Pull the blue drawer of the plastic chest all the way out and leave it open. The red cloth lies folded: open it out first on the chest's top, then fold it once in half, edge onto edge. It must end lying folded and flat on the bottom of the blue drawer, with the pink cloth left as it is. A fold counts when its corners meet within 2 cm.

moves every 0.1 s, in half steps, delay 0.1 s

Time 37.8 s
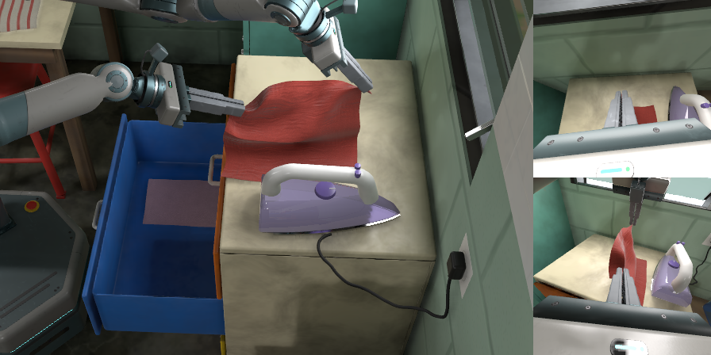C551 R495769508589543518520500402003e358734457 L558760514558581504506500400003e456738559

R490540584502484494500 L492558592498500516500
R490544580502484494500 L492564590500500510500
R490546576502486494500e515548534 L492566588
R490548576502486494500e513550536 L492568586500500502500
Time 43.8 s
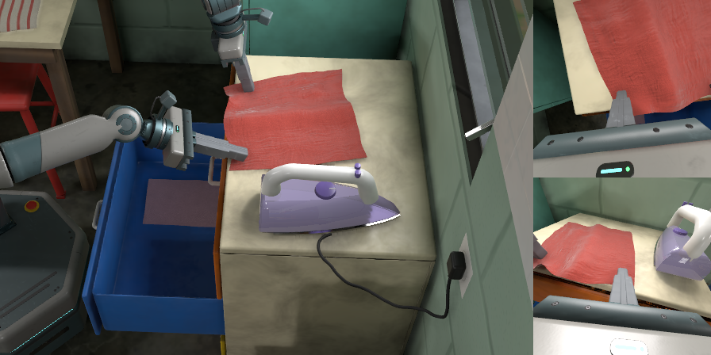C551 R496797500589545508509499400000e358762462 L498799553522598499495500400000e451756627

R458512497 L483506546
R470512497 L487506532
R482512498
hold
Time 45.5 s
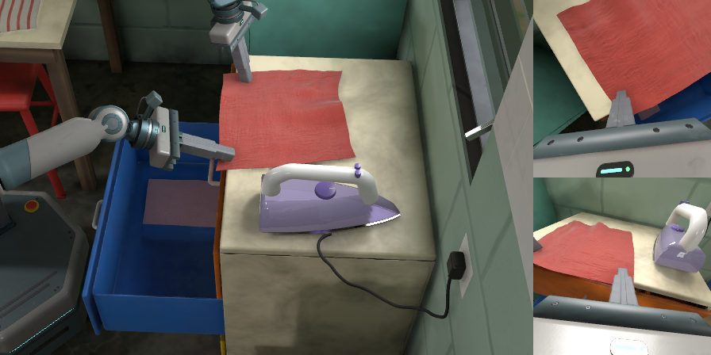C551 R490797500589545508510500400000e354764456 L497799559519598491459500409000e446751639

L502506502500502500500
hold
hold
L500506502
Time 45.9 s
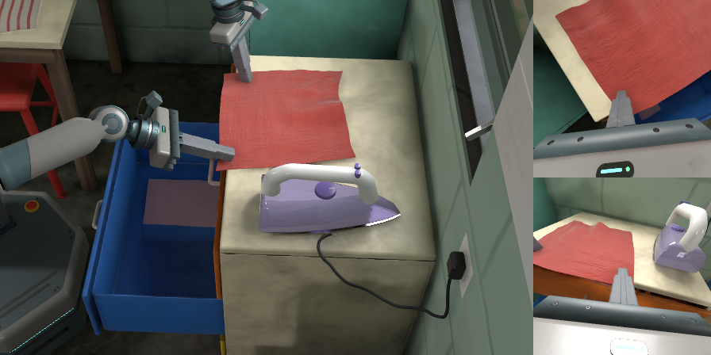C551 R490797500589545508510500400000e354764456 L497799559519598491458500409000e446751639

L500502502
L500480502502498498500
L504456498
L520438480500496494500
L539440457498494492500
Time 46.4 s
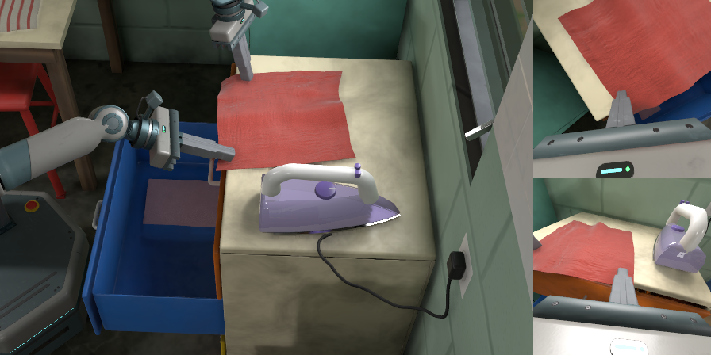C551 R490797500589545508510500400000e354764455 L498796560519598491458500409000e446750638

L564458432496490488500
L582478416496488486500
L592492406496488484500
L594496402496488484500
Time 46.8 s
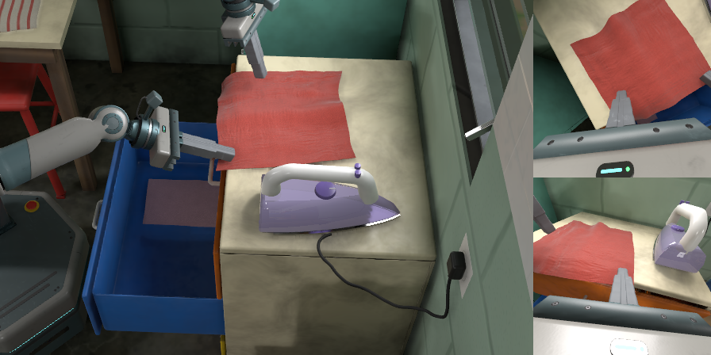C551 R490797500589545508510500400000e354764455 L507788550525596490463500407000e452754625

L594498402496488484500e527510381
L596498402496488482500
L596496404496488482500
L596496404496488482500
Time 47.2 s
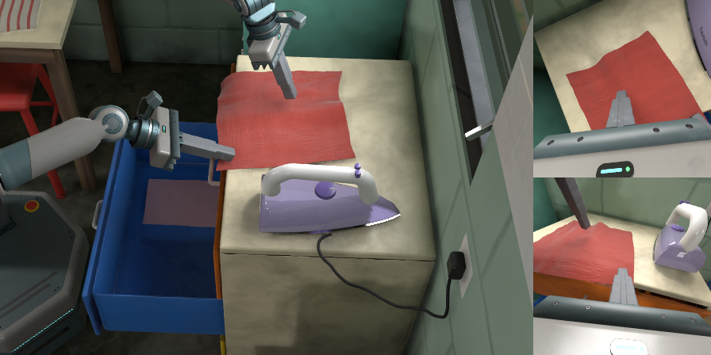C551 R490797500589545508510500400000e354764455 L524788533533594490470501405000e457756605

L596496404496486482500
L594498404496488482500
L582506416496490484500
L566516432496492486500
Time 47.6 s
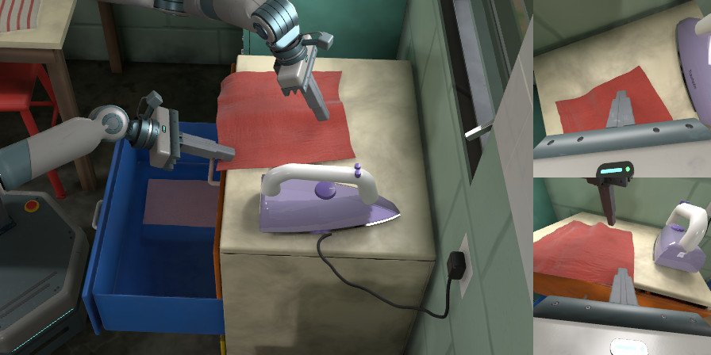C551 R490797500589545508510500400000e354764455 L541788516542590491477501403000e458754582

L543530459498494490500
L524542479
L510548494
L504546496
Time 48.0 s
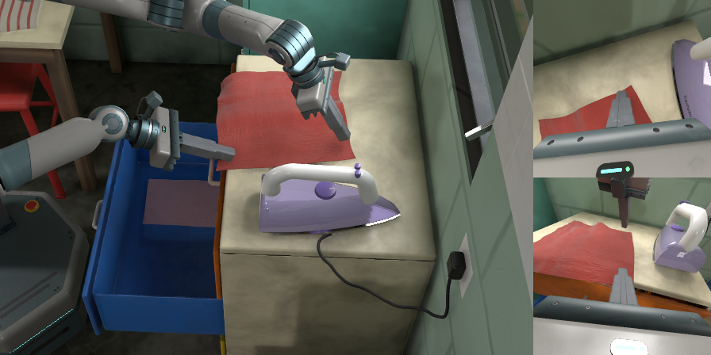C551 R490797500589545508510500400000e354764455 L550791508546588491481500402000e457753569

L500532488500504498500
L497514476500510498500
L497506466500514500500
L497506458500516500500
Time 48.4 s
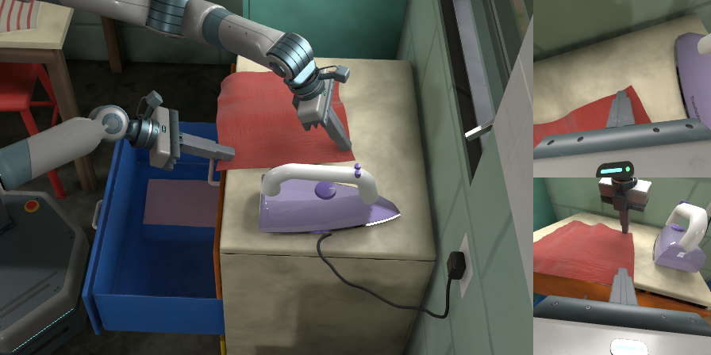C551 R490797500589545508509500400000e354764456 L551798506548587490479501402000e457756568

L499506458500516500500
L497506462500516500500
L497506474
hold
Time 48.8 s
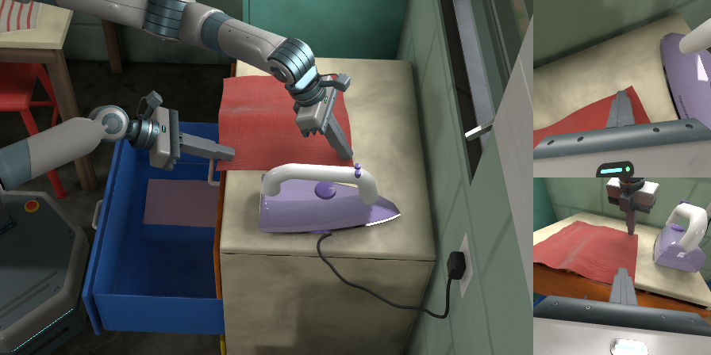C551 R490797500589545508510500400000e354764456 L551798500547587486471501404000e456755563

hold
hold
L498480500500500502500
L494456504500500504500
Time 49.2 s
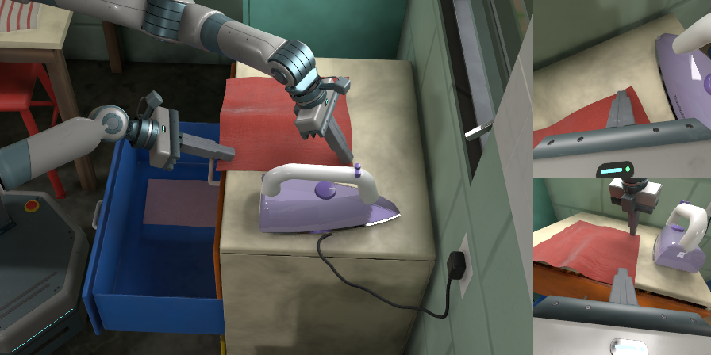C551 R490797500589545508509500400000e354764456 L551798497547587485468501405000e455754562

L479438523500498508500e508466512
L455440547502496510500e515480550
L432460576504496514500
L414482592504496516500
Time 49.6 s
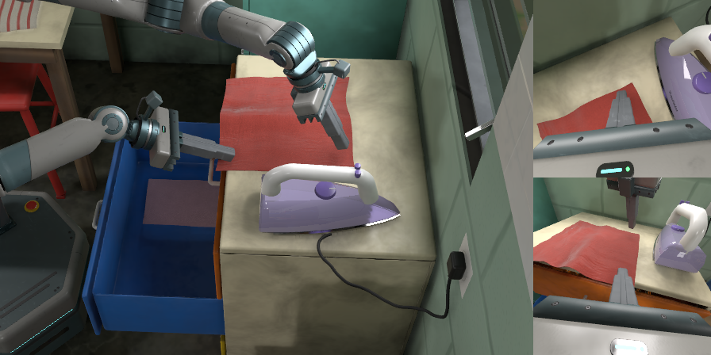C551 R490797500589545509510500400000e354764456 L547789502543589486469500405000e457750565

L405496604504496518500
L403502606504494520500
L403502608506494520500
L403502606506494520500
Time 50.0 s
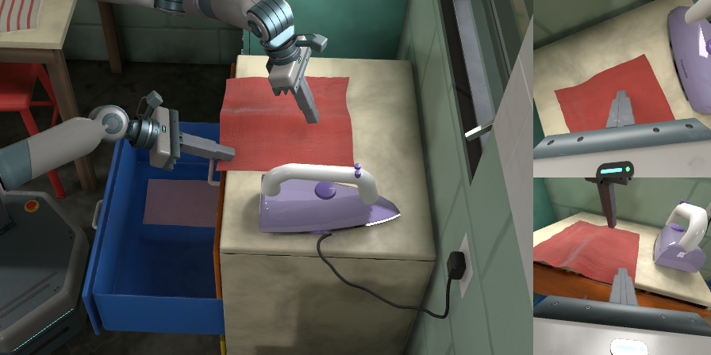C551 R490797500589545508509500400000e354764455 L531788519535593489472500404000e458755586

L401500608506496520500e491506602
L401500608506496520500e487494606
L403500608505496522500e483476612
L405504604504494520500e479474609
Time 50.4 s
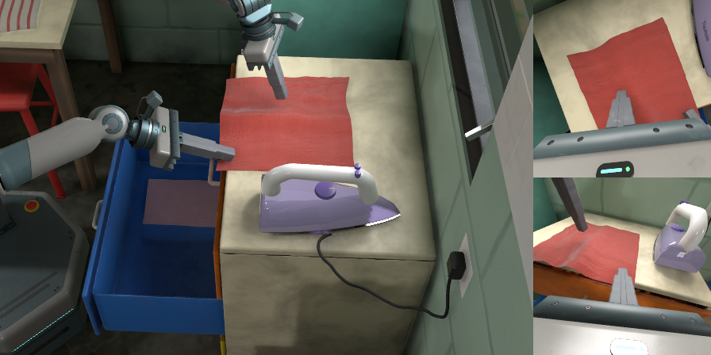C551 R490797500589545508510500400000e354764455 L517788535526596493474500403000e457757605

L412510594504494520500e476476597
L426518578504496516500
L449530551
L473542529502498508500
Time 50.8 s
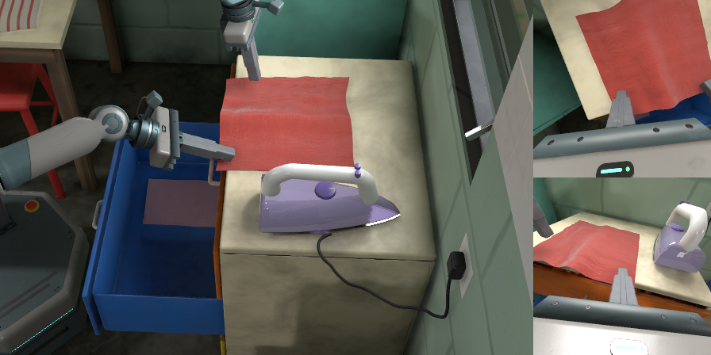C551 R490797500589545508510500400000e354764455 L501790553516599496477500403000e452753624

L488550512
L494548504
L492532506500502500500
L490516512500506500500
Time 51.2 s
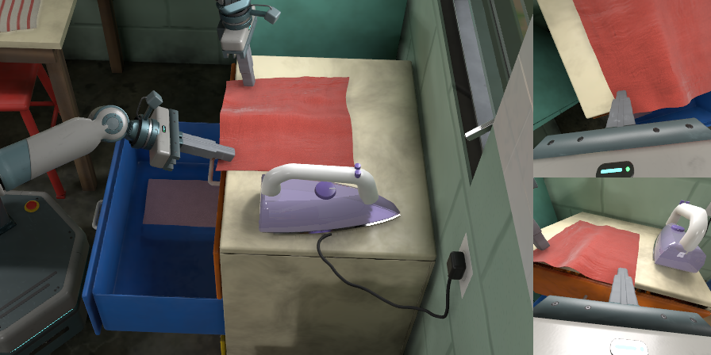C551 R490797500589545508510500400000e354764455 L499799555514599497478500402000e450754629

L488506516500508500500
L488506518500508500500
L488506520500508500500
L488506520502508500500
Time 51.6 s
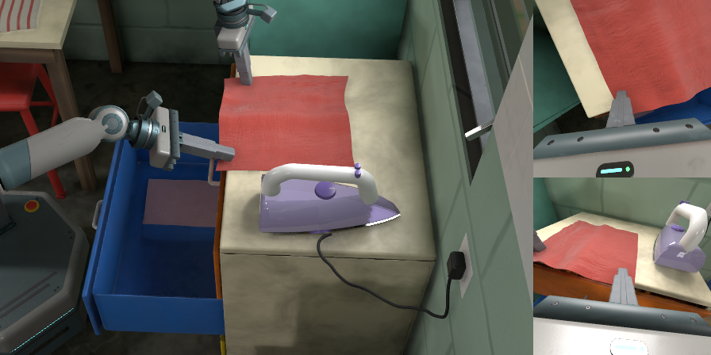C551 R490797500589545508510500400000e354764456 L497799558514599496474500403000e449753633

L490506514
hold
hold
hold
R496490498494498504510e508470500 L496482502504504498510
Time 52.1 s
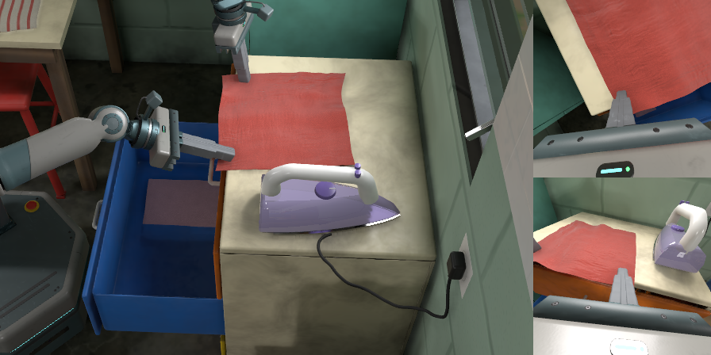C551 R490797500589545508510500400000e354764456 L496799560514599496471500404000e448751635

R494468498488496504500 L496462502506510496500
R490458500478490505500 L490452498512520490500
R482458504468486503503 L480456496516528484504
R474472507462482501500 L472470495520532480500
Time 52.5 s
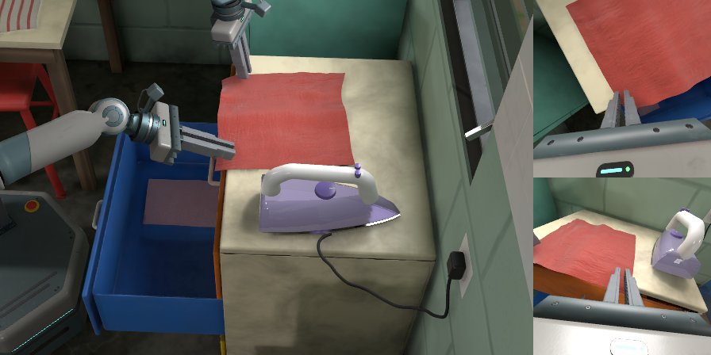C551 R490794500588547508512494401010e355759454 L496795560516599498466504406010e448751634

R474482507460480501505 L470480495519534478504
R474488507460480501500 L472488493520534480500
R476490505460480503505 L474490493520534480505
R476492505460480501500 L474490493520534480500
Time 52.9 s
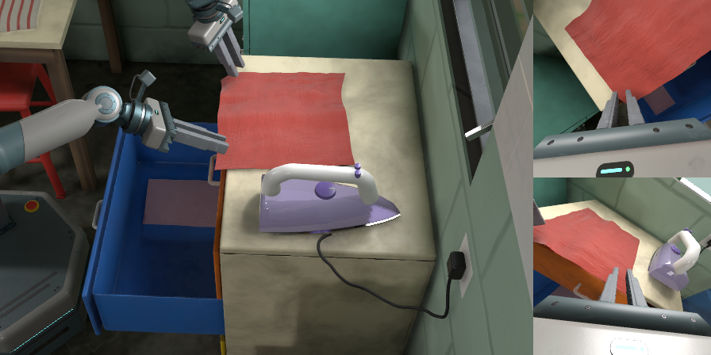C551 R486790501587549506524469408023e355750452 L491791559530595506448522417023e449750634

R476492505460480501504 L472488495520536480504
R474490505460480501500 L470488495522536479500
R474490507460480501504e504444504 L470488495522534479504e502504496
R474490507460480503500e504440508 L472488493520534480500
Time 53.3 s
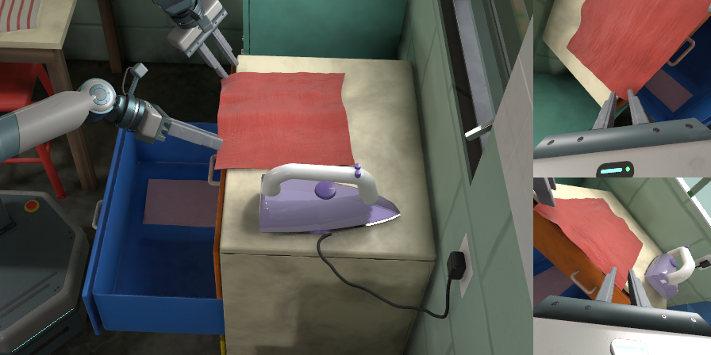C551 R482788502586551504535448422031e355742451 L487789558544589509436538434031e449750633

R476492507458480501505 L472490493520534480505e502500498
R476492505458480501500 L472490495520534480500
R476490505460480501504 L472488495519534478504
R476490505460480501500 L472488493519536478500
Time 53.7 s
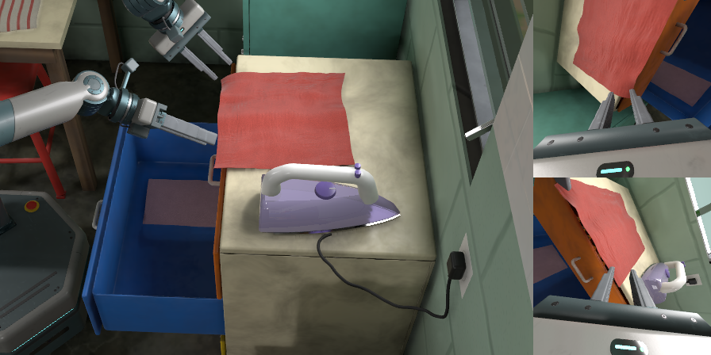C551 R479787503585552502543431442040e355732451 L483788556557582509430554453040e449751633

R474492507460480503505 L472490493522536479505
R476496507460480501500 L474496495522534479500
R478506507460480501504 L476506495520534480504
R484530502460480501500 L480528496520534480500
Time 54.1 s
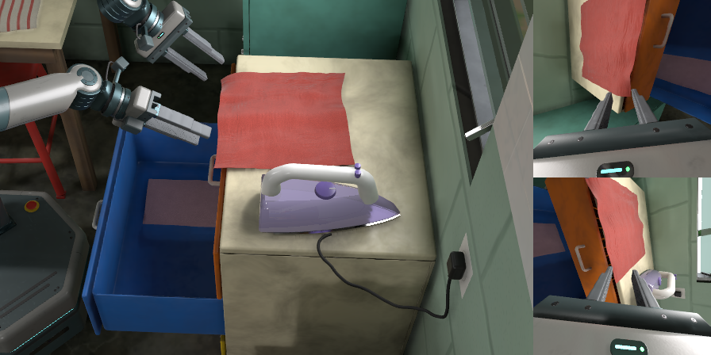C551 R475786503585553499549420466049e355724453 L478787555568573505430567476049e449751633

R490550502460482501503 L486548496520534480503
R494564500464484501500 L492564500518530482500
R496562500470486501500 L496562500516526484500
R496542500480490500500 L496542500510518490500
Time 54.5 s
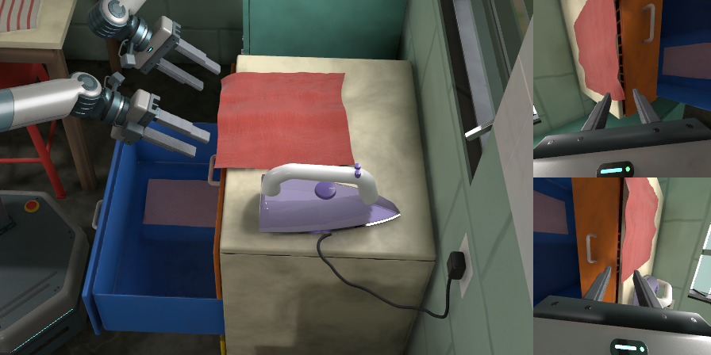C551 R474795504585553496552415491052e356724456 L477795555577564499436577497052e447753637

hold
hold
L496498500
hold
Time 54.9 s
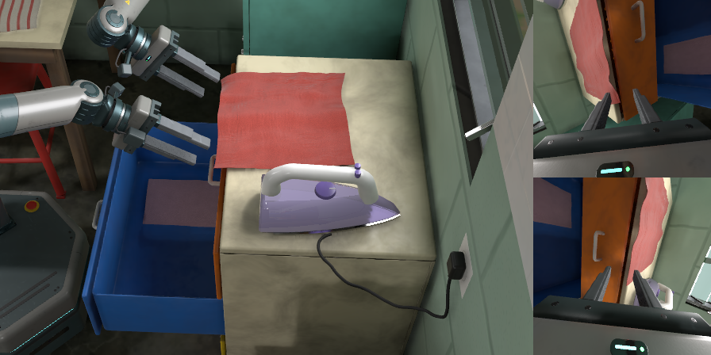C551 R473799504585552496552415498052e357726457 L476799555579561496439579503052e446754639

hold
hold
R498498500 L498498500
R500498500 L500500502
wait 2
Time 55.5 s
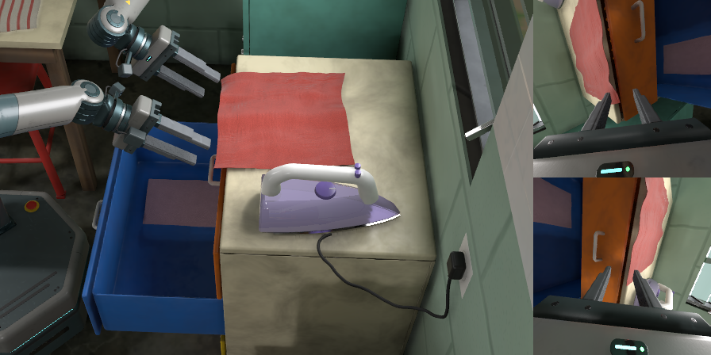C551 R474799504585553496552415498052e358726457 L477800555579561496439579503052e446754639

hold
hold
R514496498e506524504 L514496494
R532496493e508534508 L532496487
R544498493e514534520 L546496485
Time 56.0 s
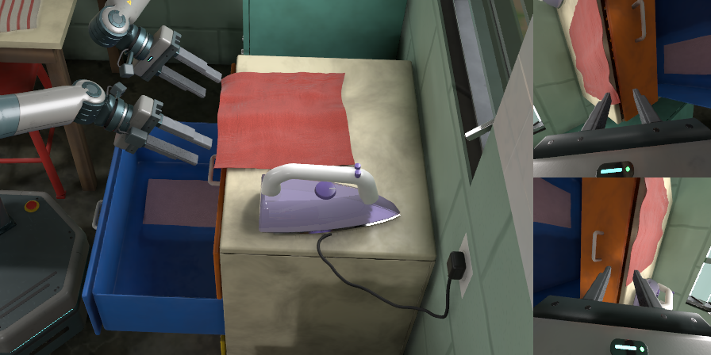C551 R474799504585552496552415498052e358727457 L477800555579561496439579503052e445754639

R546500495e517524530 L546498489
R544498499500500500500e519518536 L544498495
R538494497500500500482e517512534 L538496499500500500482
R526492499 L526492499
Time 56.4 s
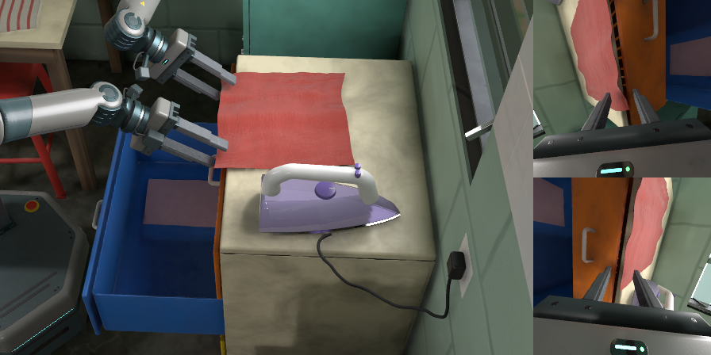C551 R484799503585553496553415498052e360731461 L487800553579562497438579503052e446753639

R514492498500500498475 L512490498500500500472
R502490498 L500490498
R496490500500500500484 L496490498500500498492
R494490500 L492490500500500498492
